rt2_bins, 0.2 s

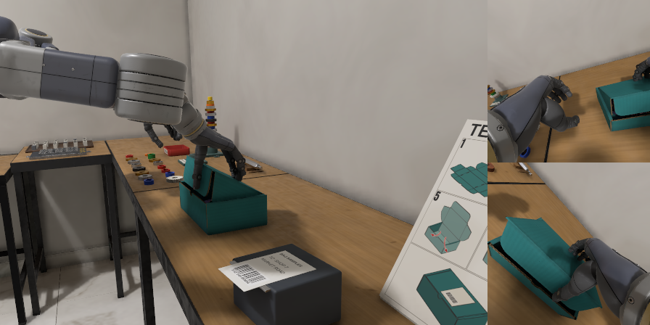R 536 6 863, 5 1 -100, 96 28 5, 95, tips 15 -10 123, 21 100 125, 4 99 125, -13 91 122, -28 93 108. L 465 236 937, 34 -29 -90, -93 -26 -27, 45, tips 15 -17 125, 21 -77 125, 4 -77 126, -13 -77 122, -28 -79 110. Base. Camera 271 -930 1095, 33 92 -20, 94 -34 -3

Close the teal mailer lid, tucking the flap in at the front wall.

0 125 126 129 126 146 128 38 128 128 128 128 128 128 128 128 128 128 128 128 128 128 128 128 128 128 128 128 128 136 128 128 128 128 128 128 128 128 128 128 128 128 128 128 128 128 128 128
